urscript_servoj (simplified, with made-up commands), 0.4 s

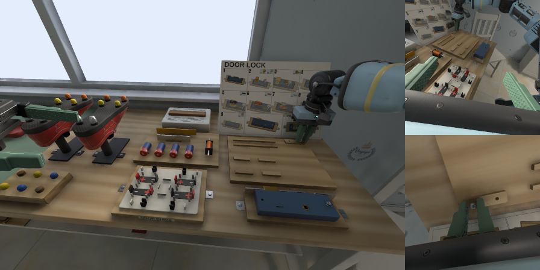R joints -31 133 50 60 -65 79 -158, 623 -486 38, 0 -1 -100, 30 95 -1, 16. L joints 86 39 -12 107 -63 83 -31, 495 168 250, 1 -96 -26, -100 -1 1, 110. Torso joints 263. Base. Camera 242 -19 399, 79 -18 -59, -22 -98 0
right: servoj([-0.5485, 2.3137, 0.8649, 1.0477, -1.1370, 1.3728, -2.7545])
right: rq_move(218)
left: servoj([1.5001, 0.6774, -0.2104, 1.8630, -1.0982, 1.4472, -0.5466])
left: rq_move(0)
set_torso([0.263])
set_base([0.000, 0.000, 0.0000])

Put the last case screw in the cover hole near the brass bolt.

right: servoj([-0.5497, 2.3173, 0.8661, 1.0401, -1.1351, 1.3756, -2.7580])
right: rq_move(255)
